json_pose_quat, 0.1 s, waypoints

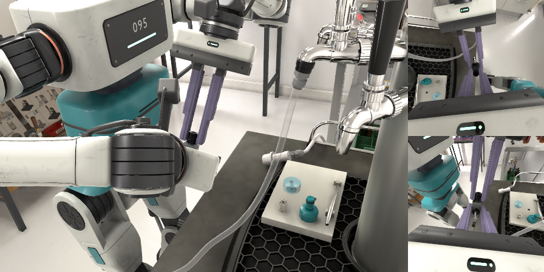R 364 -192 1056, -32 74 -59, 95 23 -22, 26. L 368 -169 1094, -10 -45 -89, -95 -22 22, 17. Base. Camera 652 -597 1417, -44 72 -54, 87 48 -7
{"right": {"position": [0.364, -0.192, 1.056], "rotation": [0.409, -0.590, -0.669, -0.193], "gripper": 0.026}, "left": {"position": [0.368, -0.169, 1.094], "rotation": [0.215, 0.775, -0.587, 0.097], "gripper": 0.017}, "base": [0.000, 0.000, 0.000]}

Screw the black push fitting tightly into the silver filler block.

{"right": {"position": [0.364, -0.192, 1.057], "rotation": [0.408, -0.592, -0.668, -0.191], "gripper": 0.000}, "left": {"rotation": [0.217, 0.775, -0.586, 0.093], "gripper": 0.026}}
